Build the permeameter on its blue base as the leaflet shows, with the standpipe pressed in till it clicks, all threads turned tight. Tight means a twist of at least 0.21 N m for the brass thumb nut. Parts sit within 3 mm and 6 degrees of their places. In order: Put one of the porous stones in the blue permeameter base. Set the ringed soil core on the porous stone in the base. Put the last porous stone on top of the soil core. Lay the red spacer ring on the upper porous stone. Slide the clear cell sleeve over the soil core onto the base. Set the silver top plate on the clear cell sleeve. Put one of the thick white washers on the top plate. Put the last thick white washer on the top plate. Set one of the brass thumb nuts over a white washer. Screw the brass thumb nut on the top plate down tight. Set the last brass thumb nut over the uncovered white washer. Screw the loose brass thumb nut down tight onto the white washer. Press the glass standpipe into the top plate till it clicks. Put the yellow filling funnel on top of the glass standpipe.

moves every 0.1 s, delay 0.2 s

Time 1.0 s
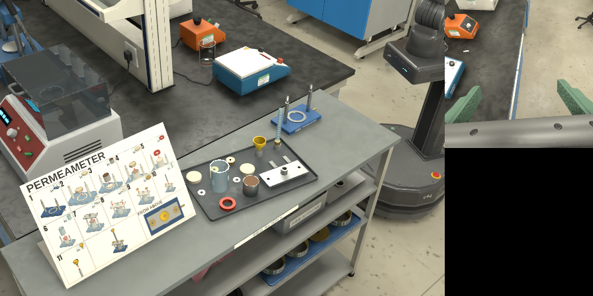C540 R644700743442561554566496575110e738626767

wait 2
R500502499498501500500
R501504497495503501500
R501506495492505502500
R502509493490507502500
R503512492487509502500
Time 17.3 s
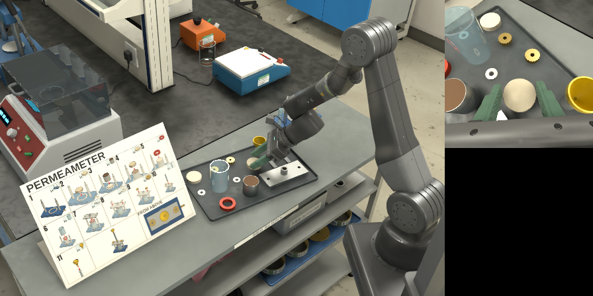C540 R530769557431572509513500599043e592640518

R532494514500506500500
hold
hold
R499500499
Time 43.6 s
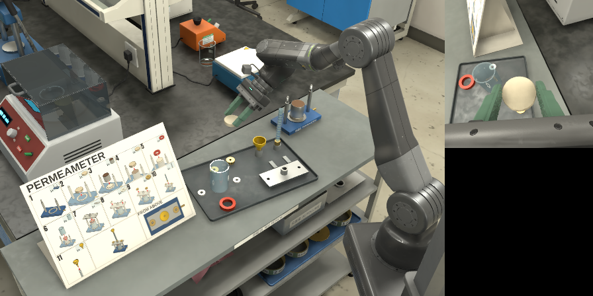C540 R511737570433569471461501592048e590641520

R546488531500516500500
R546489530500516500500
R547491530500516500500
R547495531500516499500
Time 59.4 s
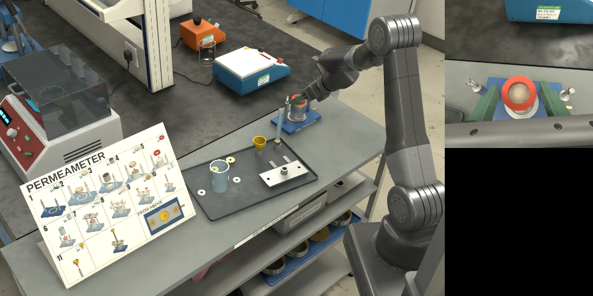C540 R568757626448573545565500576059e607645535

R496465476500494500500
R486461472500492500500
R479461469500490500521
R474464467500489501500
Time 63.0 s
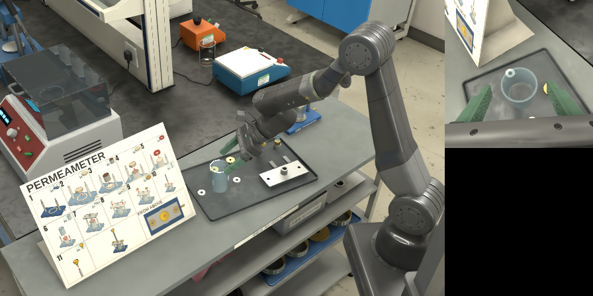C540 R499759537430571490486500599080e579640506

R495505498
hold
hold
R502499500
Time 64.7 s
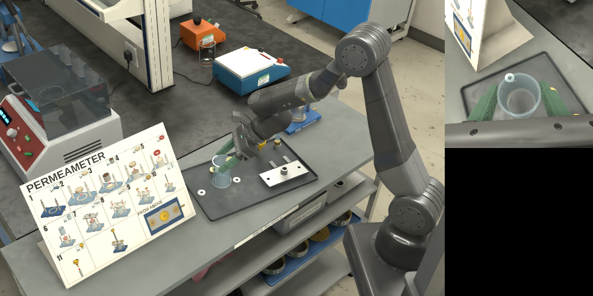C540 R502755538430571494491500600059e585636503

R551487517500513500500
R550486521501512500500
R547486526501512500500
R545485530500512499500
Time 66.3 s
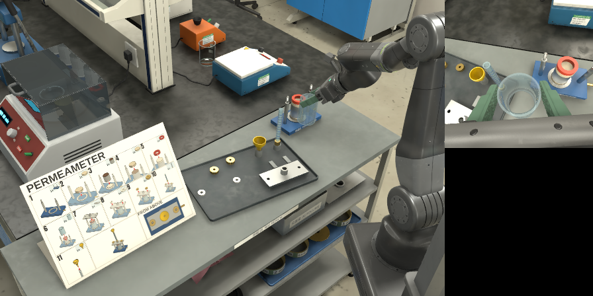C540 R571733595443571541559500581059e616628503

R513499539501510500500
R508499527500507500500
R504499513
hold
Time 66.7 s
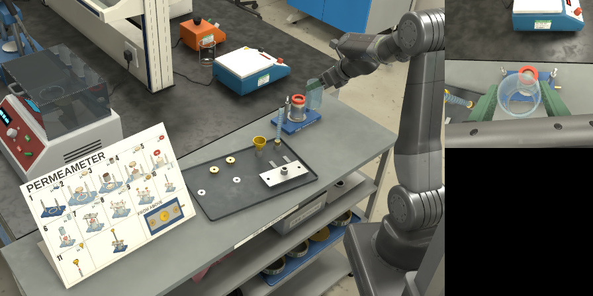C540 R578733614450571550571500571059e615632513

R500499499
hold
hold
hold
R500499498
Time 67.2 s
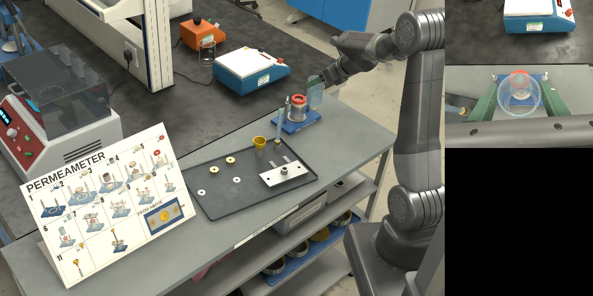C540 R579733616451571550572500570059e614632513

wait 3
R492500506
R485500514
R479500521
R478501522
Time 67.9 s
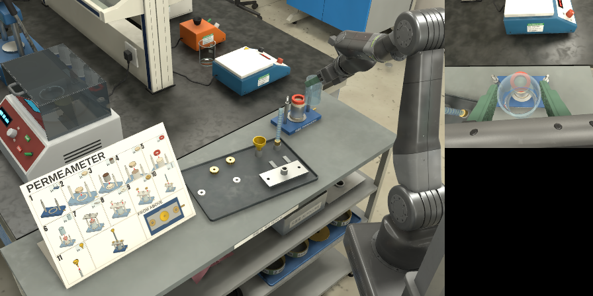C540 R575733619451571550572500570059e613634516

R483506517
R490510509
R496510503
R499509500501500500500
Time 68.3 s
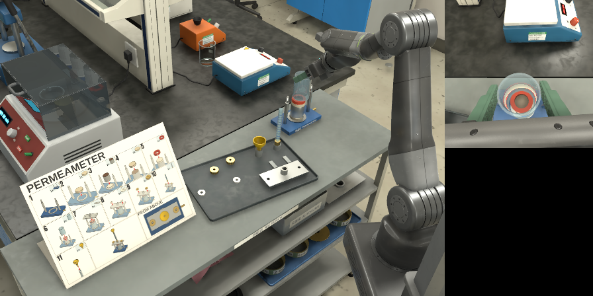C540 R568736627451571550572500570059e608638523

R501514499
R501520499
R501524499
R501527499
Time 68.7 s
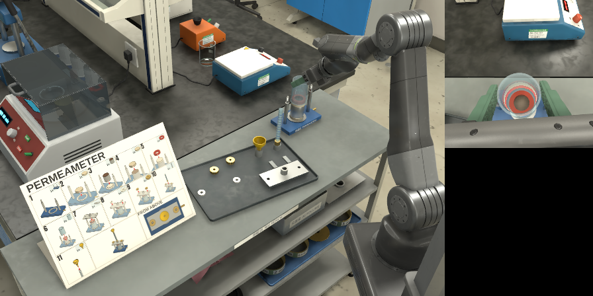C540 R567742627451571551572500570059e607640526

R501527499
R500526499
R500519499
R501513498
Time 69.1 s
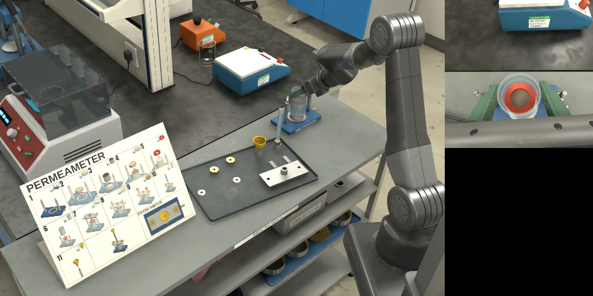C540 R567754627451571551572500570059e606644533

R501505498
hold
hold
R500500499500500500510
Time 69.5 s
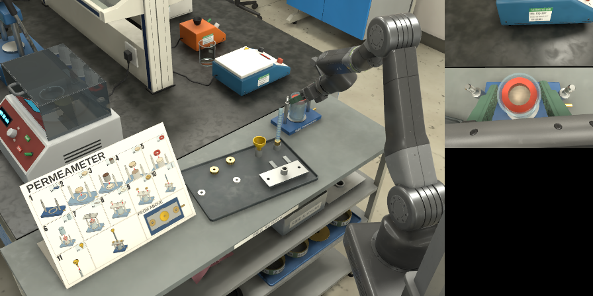C540 R568758627451571551572500570059e605646535

hold
hold
hold
R502497499
R505491495
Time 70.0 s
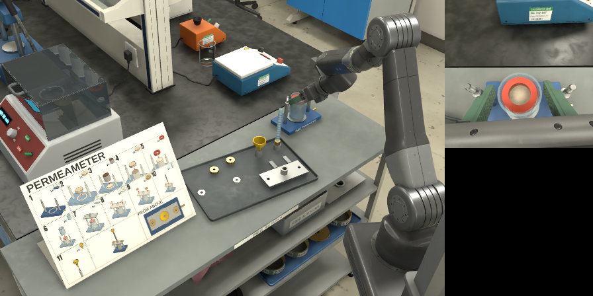C540 R567758627451571551572500570069e605646535

R508484490
R509480480500499500500
R507481470500497500500
R500492459499494500500
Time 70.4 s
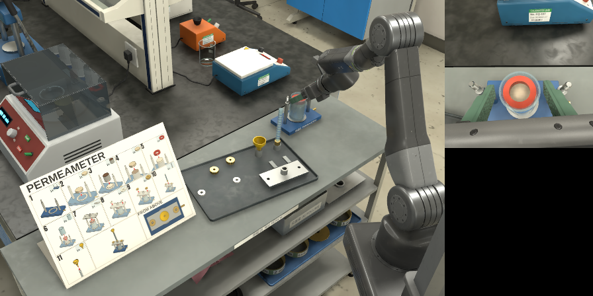C540 R570754624451571551572500570069e608642529

R493503452499492499475
R490508448499492499500
R490508447499491499500
R490509447499491499500
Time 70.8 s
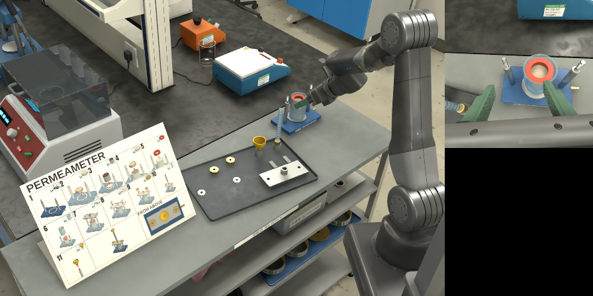C540 R569752606447572546565500576069e609636520

R490509448499491500500
R490508447499491500500
R491508447499491499500
R491509447500491499500
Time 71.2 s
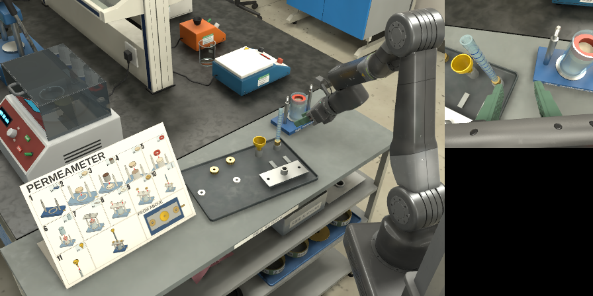C540 R564756584443573538555500584044e610632512

R490509448499491499500
R491508450499492499500
R492508454499492500500
R494506463499493500500
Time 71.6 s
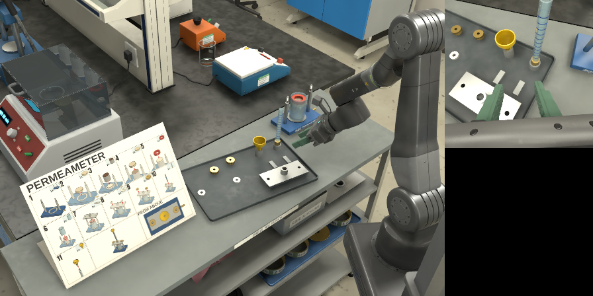C540 R560759562440574530544499590044e609630506

R495504473499495500500
R497502485
hold
hold
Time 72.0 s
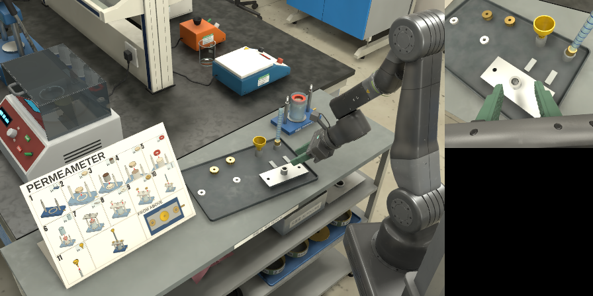C540 R557762547438574524536500593044e608629503

hold
hold
hold
R501500500
hold
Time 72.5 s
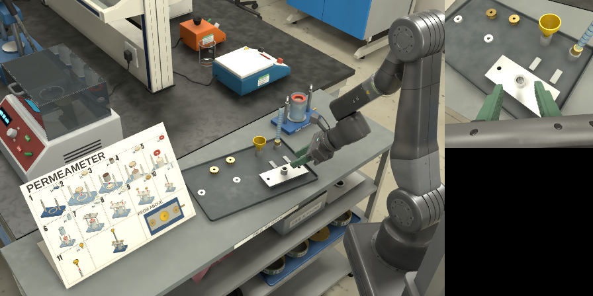C540 R557762547438574524536500593044e608630503

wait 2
R496509502
R490518505
R486524507
R485525506
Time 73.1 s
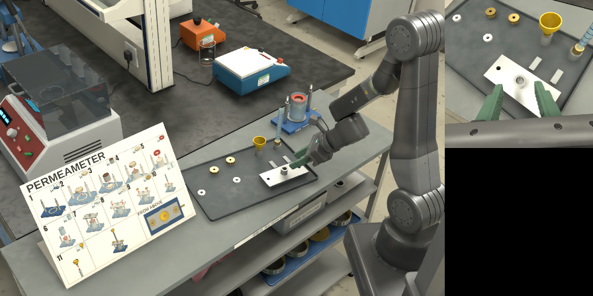C540 R555766548438574524536500593044e605632509

R488521504
R491515503
R496507501
R499502500
